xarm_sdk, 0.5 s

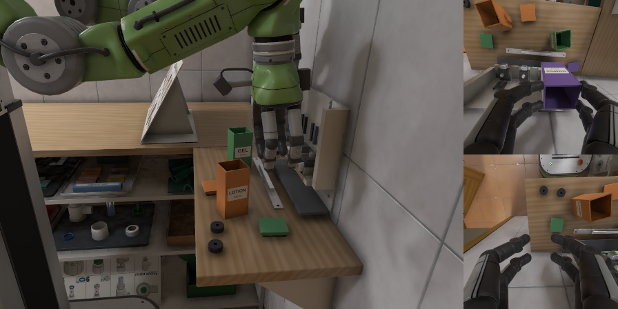R 480 -219 197, 10 0 -99, 0 100 0, 33, tips 18 -24 147, 18 24 147, -18 24 147, -18 -24 146. L 564 68 285, 12 5 -99, -5 100 4, 53, tips 19 67 145, 18 -2 141, -18 -2 141, -18 66 147. Base. Camera 344 -684 404, 12 91 -40, 99 -12 2
right.set_servo_cartesian([480.3, -219.4, 196.6, -179.8, 5.9, 179.9])
right.set_gripper_position(220)
right.move_thumb(18.4, -24.2, 146.8)
right.move_index(18.4, 24.3, 146.7)
right.move_middle(-18.4, 24.5, 146.8)
right.move_ring(-18.4, -24.4, 146.5)
left.set_servo_cartesian([564.3, 67.9, 285.0, 177.7, 7.3, -177.3])
left.set_gripper_position(356)
left.move_thumb(18.5, 66.8, 145.2)
left.move_index(18.4, -2.0, 141.3)
left.move_middle(-18.4, -1.6, 141.5)
left.move_ring(-18.4, 66.0, 146.6)
base.move(0.0, 0.0, 0.0)

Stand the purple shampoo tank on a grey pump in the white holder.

right.set_servo_cartesian([480.4, -219.0, 196.7, -179.8, 5.8, 179.9])
right.set_gripper_position(219)
right.move_index(18.4, 25.0, 146.7)
right.move_middle(-18.4, 24.6, 146.7)
right.move_ring(-18.4, -24.5, 146.4)
left.set_servo_cartesian([605.8, 56.1, 288.0, 178.2, 8.0, -180.5])
left.set_gripper_position(256)
left.move_thumb(18.4, 55.9, 147.4)
left.move_index(18.4, 9.8, 135.0)
left.move_middle(-18.4, 9.8, 135.0)
left.move_ring(-18.4, 58.8, 148.1)
base.move(0.0, -0.1, 0.0)
